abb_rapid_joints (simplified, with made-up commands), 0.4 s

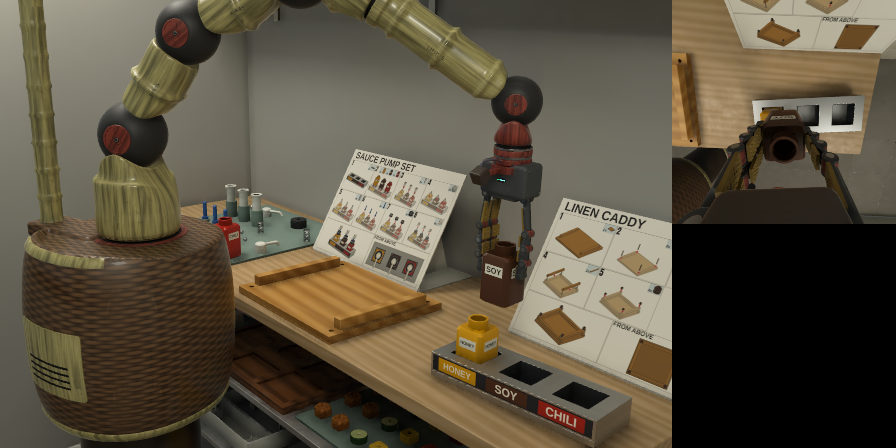R joints 69 33 22 69 1 56 -57, 282 -649 228, 0 2 -100, -22 -97 -2, 57. Torso joints 342. Base. Camera -926 -1148 664, 78 56 -28, 58 -82 0
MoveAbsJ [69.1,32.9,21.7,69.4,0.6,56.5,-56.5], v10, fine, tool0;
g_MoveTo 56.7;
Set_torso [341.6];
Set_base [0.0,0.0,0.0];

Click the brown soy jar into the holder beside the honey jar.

MoveAbsJ [72.8,43.7,19.7,59.9,0.1,56.8,-61.5], v300, fine, tool0;
g_MoveTo 47.9;
